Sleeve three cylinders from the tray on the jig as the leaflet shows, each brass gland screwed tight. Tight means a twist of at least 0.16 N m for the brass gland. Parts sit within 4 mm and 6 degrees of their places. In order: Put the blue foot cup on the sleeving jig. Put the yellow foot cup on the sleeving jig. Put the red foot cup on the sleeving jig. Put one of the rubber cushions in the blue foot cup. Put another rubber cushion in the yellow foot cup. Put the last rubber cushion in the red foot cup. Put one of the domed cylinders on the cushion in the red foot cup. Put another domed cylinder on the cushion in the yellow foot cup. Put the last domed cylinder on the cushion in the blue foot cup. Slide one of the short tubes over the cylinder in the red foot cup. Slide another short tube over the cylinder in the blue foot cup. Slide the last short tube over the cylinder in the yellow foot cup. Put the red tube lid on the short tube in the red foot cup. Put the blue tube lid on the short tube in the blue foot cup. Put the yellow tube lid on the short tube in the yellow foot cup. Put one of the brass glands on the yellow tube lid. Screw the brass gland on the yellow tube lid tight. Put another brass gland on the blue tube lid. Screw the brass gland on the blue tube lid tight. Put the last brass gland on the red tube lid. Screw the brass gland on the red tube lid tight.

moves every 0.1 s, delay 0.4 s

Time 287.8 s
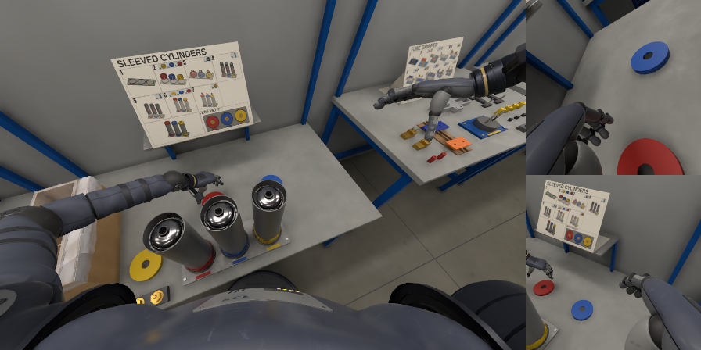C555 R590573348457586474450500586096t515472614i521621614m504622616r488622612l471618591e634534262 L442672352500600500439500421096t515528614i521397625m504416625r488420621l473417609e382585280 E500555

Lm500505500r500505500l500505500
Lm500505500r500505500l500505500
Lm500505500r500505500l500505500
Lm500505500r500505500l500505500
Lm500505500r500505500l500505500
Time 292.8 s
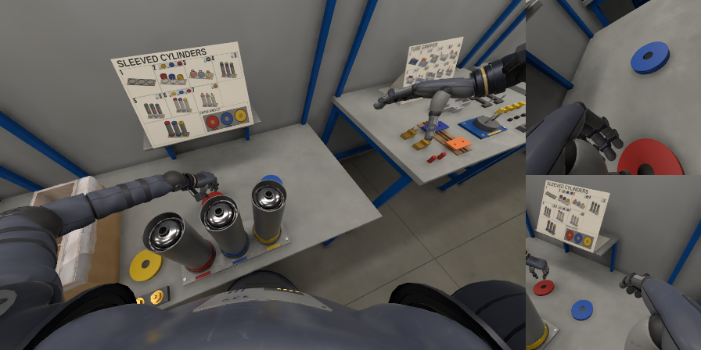C555 R590573348457586474450500586096t515472614i521621614m504622616r488622612l471618591e634534262 L442672352500600500439500421017t515478625i521443626m504450626r487449622l472447609e382585280 E500555

L498513496500496500500t500513499i500480500m500477500r499476500l499480500
L496520494500494500500t499523499i500471499m500476500r500472500l499476501
L493525494500493500500t500527500i500476500m500470500r501472500l498474499
L494525495501494500500t500528500i500471499m500477501r501479501l500474496
L497522498501495500500t500524499i500478499m500475501r501473498l500477493
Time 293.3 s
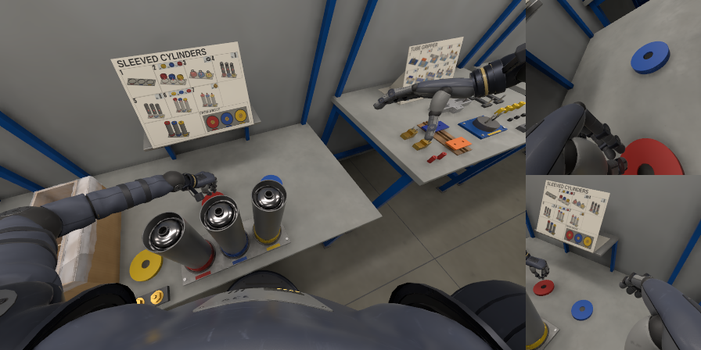C555 R590573348457586474450500586096t515472614i521621614m504622616r488622612l471618591e634534262 L442673352500600500440500420011t515468625i521443627m504443625r487442622l472441610e382587279 E500555

L499515499t500524494i500471492m500474495r500473493l500477488
Lt500522490i500477489m500470487r500475489l500476482
Lt500520488i500479487m500479488
Lt497513491m500487491r500490494
Lt500507495r500493496
